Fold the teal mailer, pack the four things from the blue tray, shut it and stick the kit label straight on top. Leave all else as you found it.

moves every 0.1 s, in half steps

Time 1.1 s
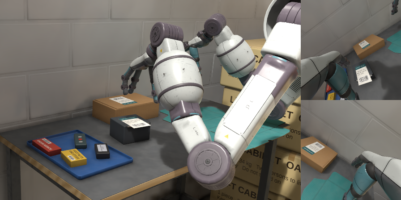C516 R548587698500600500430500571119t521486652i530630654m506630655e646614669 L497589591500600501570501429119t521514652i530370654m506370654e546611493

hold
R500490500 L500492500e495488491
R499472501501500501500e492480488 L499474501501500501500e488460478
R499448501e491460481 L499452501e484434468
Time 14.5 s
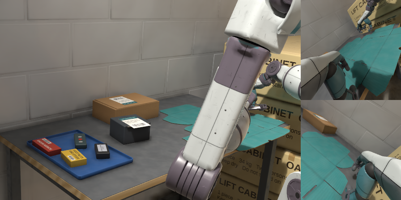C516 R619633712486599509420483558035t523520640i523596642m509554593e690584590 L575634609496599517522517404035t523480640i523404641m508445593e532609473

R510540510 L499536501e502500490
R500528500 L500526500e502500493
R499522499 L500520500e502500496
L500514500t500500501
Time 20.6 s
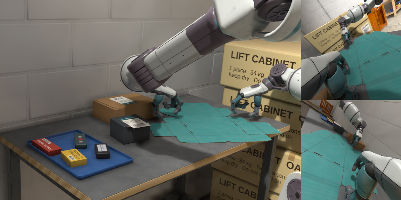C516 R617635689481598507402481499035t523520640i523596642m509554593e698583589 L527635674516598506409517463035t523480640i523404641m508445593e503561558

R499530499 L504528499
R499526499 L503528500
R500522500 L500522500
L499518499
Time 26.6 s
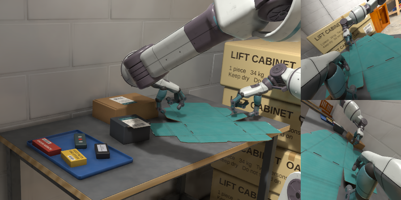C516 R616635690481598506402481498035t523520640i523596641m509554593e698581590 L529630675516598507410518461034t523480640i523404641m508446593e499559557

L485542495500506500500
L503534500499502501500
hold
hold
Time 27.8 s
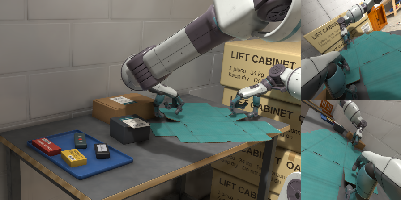C516 R616635691481598506402481498035t523520640i523596641m509554593e697581591 L528635675516599507409517463034t523480640i523404641m508446593e502560558

R494504497 L507504502
R489506497 L513506502
R485504495 L517504501
R486498497 L513500502
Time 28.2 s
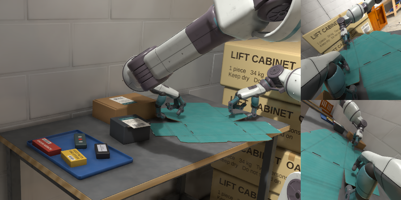C516 R614636690481598506402481498035t523520640i523596641m509554593e696582590 L530635675516599507409517463034t523480640i523404641m508446593e503560558

hold
L503500500
hold
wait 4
L503500500
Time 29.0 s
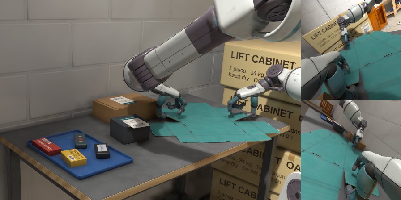C516 R613635690481598506402481498035t523520640i523596641m509554593e696582590 L531635676516599507409517463034t523480640i523404641m508446593e503560558

hold
hold
hold
R494490497 L506490503500498500500
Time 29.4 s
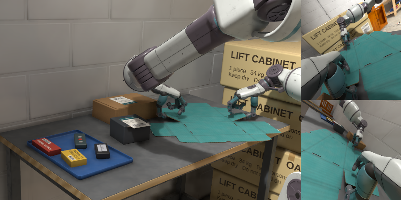C516 R613635690481598506402481498035t523520640i523596641m509554593e696582590 L532635676516599507409517462034t523480640i523404641m508446593e503561558

R487480498 L513480505500496500500
R482472501500506500500 L515470508500490500500e482492489
R477468505499512501500 L517470509500482500500
R473470506499520501500 L519470515500476500500
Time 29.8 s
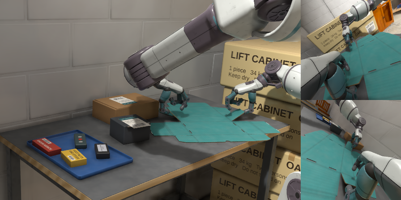C516 R609629690481598507402481504035t523520640i523596641m509554593e696582590 L535629678515599508413517454034t523480640i523404641m508446593e500559556

R470474509496526501500i500498497 L525476518500472500500i501502497
R470484512496530501500t500503499i500497499 L525482521500470500500t500497499i500502499m500500499
R467490514496534501500t501507499i501494500m500500497 L525490521501468499500t500493499i500506500m500500497
R466496513497534500500t501513497i501489499m500499496 L528494521501466499500t501486497i501511499m500501496
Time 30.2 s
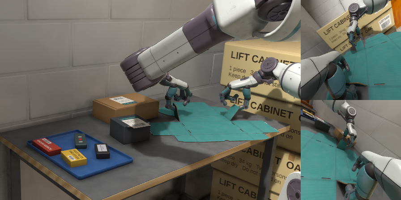C516 R603626693482598507405481526029t523523639i524592640m509554591e694584589 L540626682513599510425517436029t523477639i524408640m508446591e497560553

R463496513497534500500t501514497i501488498 L528496521501466501500t501486497i502513497m500500496
R463498513497534500500t502516496i502486496m500500496 L528496521501466501500t502484496i502514496m500500496e490496493
R461502511497534500500m500500496 L529500519501466501500m500500496
R464508506499534499500t501494496i500506497m500501505 L531506515503466500500t501506496i500494498m500500505
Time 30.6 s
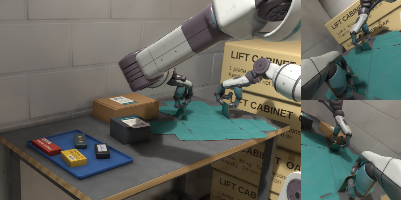C516 R595626695484598508414482548006t524539635i526577636m509554586e689586587 L546626686510599513442516420005t524461635i526423636m509446586e496560552

R465510497499534499500t500484501i501498499 L534508510503466500500t500517501i501502499
R468516492500534500500t500493497i499506499 L534514507500466500500t500507497i500494499
R466520490503530500500t500497499i500499500 L534520507500470500500t500503498i500500499
R469528490501524499500t501506498i500500499m500500499 L532528505501476501500t501494497i500500498m500500499
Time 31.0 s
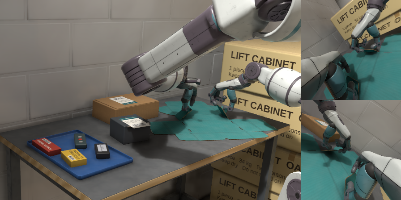C516 R589629694487598511427483566020t523528633i526582635m509555593e683591582 L552629688507599515462517409018t524471633i526418635m508446593e498563551

R472534491501518499500t501506499i501495499m500500496 L530534502501482501500t500494499i500505499m500500496
R479536492t501504499 L524534502i501506499
R482534492m500500497 L517536501t500496499m500500496
R487532495t501502500 L513530502t501496499m500500497
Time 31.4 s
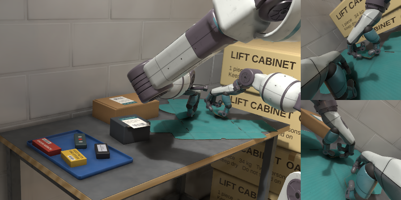C516 R584636693488599512430483570015t523533631i526581636m509555589e678594579 L557636688506599516467517407009t524465632i527424634m509446588e503568551

R492530497m500500499 L510528502t500499500i499495501m500500504
R496520498 L503518500t500500502
R499508499501502501500t501501501m500500498 L500508500
Rt502502501i501495496m500500497 Lt500502504
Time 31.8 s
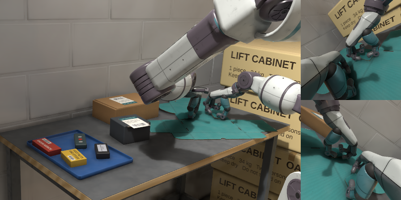C516 R584639692488599512431483570013t522535631i526582637m509555588e677595578 L558637688506599516467517407009t524463631i526419635m509446593e505569551

Ri501494496m500500496
Rt502502501m500500496 Lt500503504
R500492497500498500500t502500502i500495497m500500496 L499498490500498500500t500507503i499497500
R503464483497492497500t502499502m500500496 L498464469500492500500t500512503i499494500e469502469
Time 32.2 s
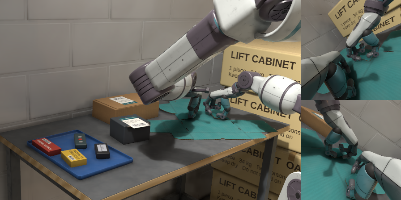C516 R584638691489599510430485570011t523537631i526582636m509555583e677595578 L558637687506599515468516407013t524465634i526417635m509446593e504570551

R505444470497484494500t502498502i501494497m500500498 L501440442501486501500t501516502i499491500e455506446
R501450460497474494500t501498502i500498499m500500501 L511440415503482500500t499517503i498489503
R499478455496468496500i500501500m500500503 L525470392500482500500t498510505i498490507
R497500453495466494500t500500501i499504501m500500512 L529494385500480500500t498503505
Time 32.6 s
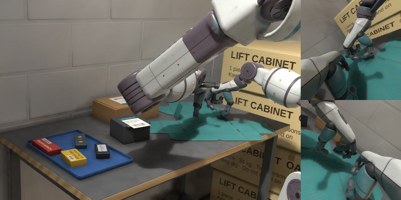C516 R584631683492599507418489556012t524535633i526579635m509555583e683592580 L561628668504598517479517404037t523483639i523405640m509446593e497574537

R501502458495466494500m500499510 L531498389500480500500t498498502i499498503
R503502459496466496500m500500507 L532500391500480500500
R506508459496464496500m500500502 L532504388499478501500t500498500e501538422
R507512461496464496500 L532506385499478501500t502499500
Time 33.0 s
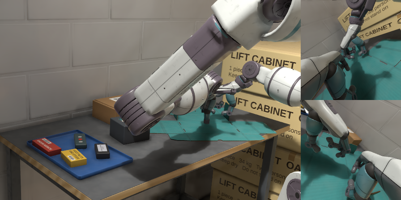C516 R585632674495600503406494534012t524535633i526581635m509554592e687590582 L567628646501598518494518402035t522480640i523404641m509446593e496583520

R504514466496464496500 L531514389499480501500
R502520473496466496500 L526536402497484500500t501500500
R499526482497466497500 L520550424497490500500
R497530491497466500500 L510546458499494501500
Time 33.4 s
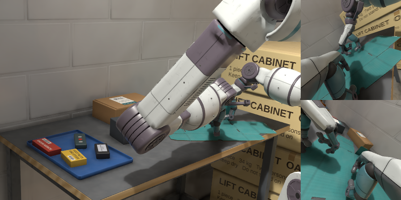C516 R585636669497600501401496510012t524535633i526581635m509554593e688588585 L572635628500598517504517402034t523480640i523404641m509446593e499590505

R496532496497470500500 L503532486
R499532499497482500500 L501524499
R500530500500494500500 L500520500e499498501
R499530499
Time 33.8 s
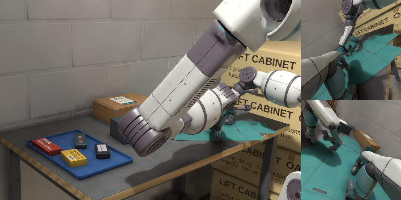C516 R585641669496600500400496499012t524535633i526581635m509554593e685587588 L573638628499598517504517402033t522479639i523404641m509446593e500592503

R499528499
Lt501502501
R500526500
Rt500500502 Lt502504502
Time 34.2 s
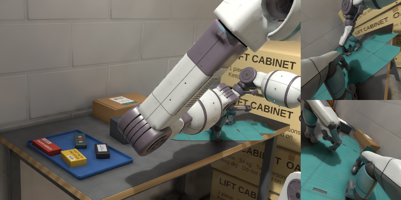C516 R585641669496600500400496499012t524536632i526581634m509554593e685587587 L573638627499599517504517402032t522477638i523404641m509446593e500591503

L498510504
R499514499t500500503i500500502 L496498504t502505503
R496486496 L493472501t502506503
R492474488500502500500i500500503 L486458497501502499500
R485484478501504501500t501499502 L476476486503506500500t500502500
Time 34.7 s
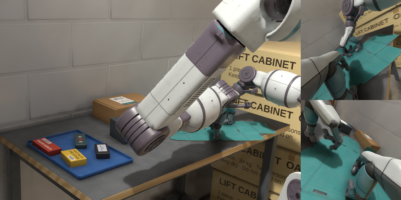C516 R584640668497600500400497500012t524535634i526582636m509554593e686587587 L571634627499599517504517401037t524482641i523404641m509446593e498590503

R485508473500506500500t500500499i500499500 L474510478t499498499
R491528478i500500499 L485530481500504500500
R496526493 L496526496
Ri500501500 L500516503
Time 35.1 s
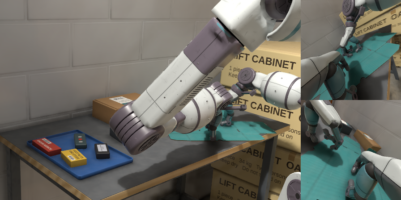C516 R582641664497600500400497503011t524535633i526580635m509554593e686589585 L568637624500598518501518402035t523480640i523404641m509446593e495588499

R500502503 L501500501
hold
R500502503i499501501
hold
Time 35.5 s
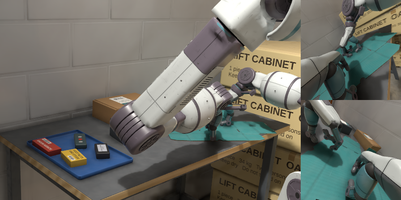C516 R582641664497600500400497502011t524536633i526581635m509554593e686589585 L568636624500598518501518402035t523480640i523404641m509446593e495589499

hold
R501516499 L500512497
R501528499 L502524496
R503530497500500500500 L502522496
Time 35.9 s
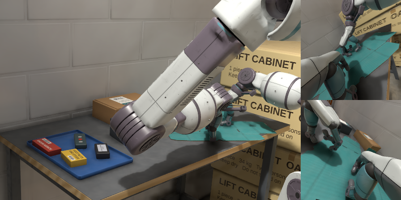C516 R582641664496600500400496503012t524535632i526581634m509554593e685589585 L568638624500598518501518402034t523480640i523404641m509446593e496589498

Ri499501501 L501512499
Ri499501502
Rt500499502 Lt501502501
Lt502503501
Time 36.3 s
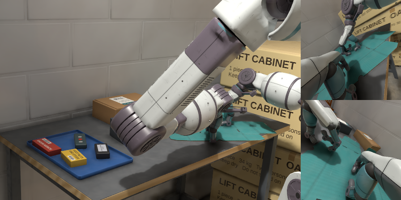C516 R582641664496600500400496503012t524536632i526582634m509554593e685589585 L568639623500599517501517401032t522478639i523404641m509446593e496589498

Rt500499503 L500504508
Ri499500503 L499500517t502504502
Rt501499504 L498500524t502504502
L498502527t502503502
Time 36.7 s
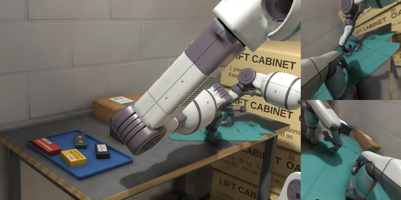C516 R582641664496600500400496503012t524536632i526581634m509554593e685589585 L568638625500599517501517401035t523481640i523404641m509446593e496589500

Rt501499504i499501503 L498502521
Ri499501503
Lt501499500
Lt501498500
Rt501498503 Lt501497500
Lt501496499
L498504510
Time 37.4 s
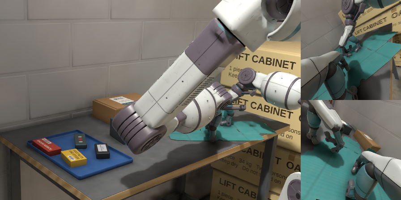C516 R582641664496600500400496503011t524536633i526581635m509554593e685589585 L568638626500599516500516401037t523483641i523404641m509446593e496589501

L498502510t501496499
Lt500495499
L498498510t500495498
L498494510t500494498
Ri499502502 L498488510506500500500t500494497
Rt502497503 L500482511510500499500t499493497
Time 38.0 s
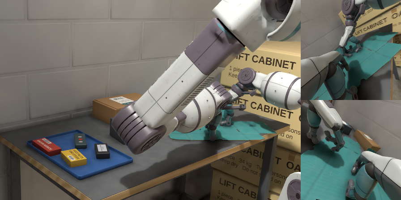C516 R582641664496600500400496503011t524536633i526581635m509554593e685589585 L568637626499598518500518402037t524483641i523404641m509446593e496589501

R502530496 L500478511516500499500
L500472514518498499500t499493497e498502483
L498470515520498501500
Ri499503502 L498470518518500499500t500493496
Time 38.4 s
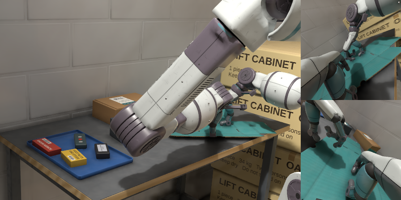C516 R582641665496600501400496503011t524536633i526581635m509554593e685589585 L568632627499596528501528404036t523482641i523404641m509446593e496589497

L496470525516500499500
L496470531513500499500t500492496
L496476537t500495498
Rt503497503 L495480530t500503502
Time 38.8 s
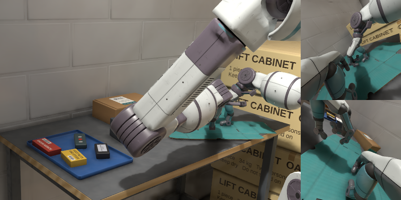C516 R582641665496600500400496502011t523536633i526581635m509554593e685589585 L568625632500593536501536407029t523475637i523404641m509446593e496589497

L493478534496500501500t500505502
L492480538489500500500t500504502
L490484545486500500500t500502501
L489492546483500499500t501498496i501502497e495480562
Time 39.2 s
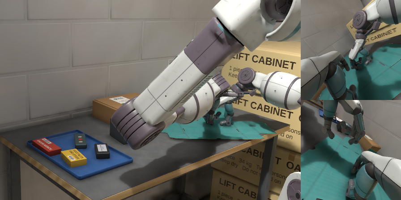C516 R582641665496600500400496502011t523536633i526581635m509554593e685589585 L566621639500595530501530405034t523480640i523404641m509446593e496587506

Rt504496503i499503503 L484514542480496499500t500498499i500502500e501484559
L480530538480492499500t501494498i501506499m500500498
L478536535486482500500t501498496i501502495m500500501
Rt504497502 L473524536494474500500t501497496i501503495m500500501
